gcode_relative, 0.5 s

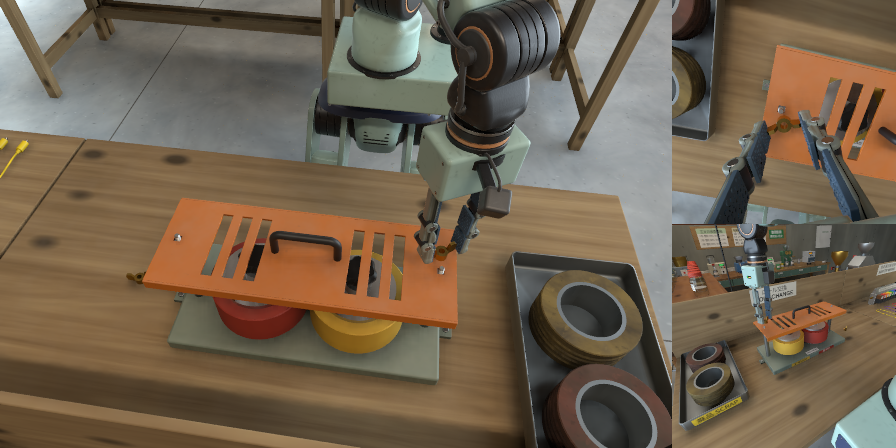R 515 118 231, 0 0 -100, 46 -89 0, 38. Base. Camera 909 30 729, -63 -9 -77, -15 99 1

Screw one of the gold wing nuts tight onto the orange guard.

G91 G1 X5.5 Y3.2 Z-5.5 A0.0 B0.0 C0.0 S27.9
